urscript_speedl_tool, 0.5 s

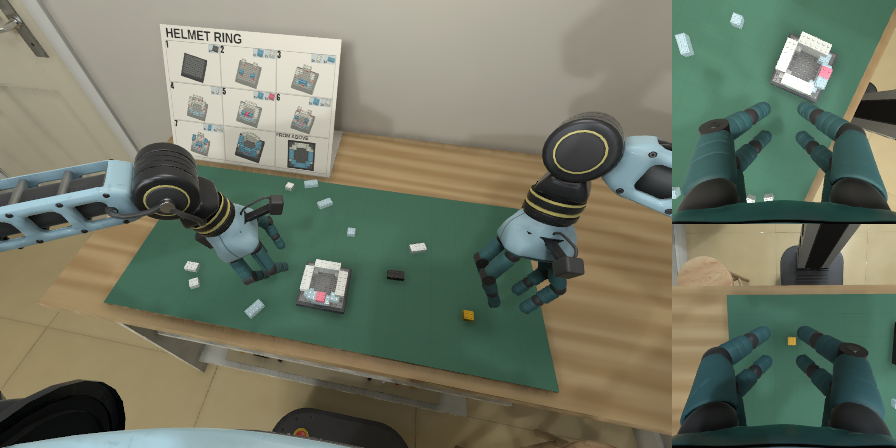R 253 423 187, -7 93 -36, -98 -1 19, 27, tips 19 -22 131, 19 21 131, -19 22 131, -19 -22 131. L -111 457 265, 37 92 8, 21 0 -98, 27, tips 19 22 131, 19 -22 131, -19 -22 132, -19 22 131. Base. Head 10 53. Camera 1354, 0 80 59, 100 0 0

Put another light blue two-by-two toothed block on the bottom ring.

speedl(in_tool([0.000, 0.001, 0.000, 0.00, 0.00, 0.00]), a=5) # right
rq_move(194) # right
set_thumb([0.000, 0.000, 0.000]) # right
set_index([0.000, 0.000, 0.000]) # right
set_middle([0.000, 0.000, 0.000]) # right
set_ring([0.000, 0.000, 0.000]) # right
speedl(in_tool([-0.158, -0.237, -0.037, 0.39, -0.01, -0.97]), a=5) # left
rq_move(193) # left
set_thumb([0.000, 0.000, 0.000]) # left
set_index([0.000, 0.000, 0.000]) # left
set_middle([0.000, 0.000, 0.000]) # left
set_ring([0.000, 0.000, 0.000]) # left
set_base([0.000, 0.000, 0.000])
set_head([0.00, 0.00])
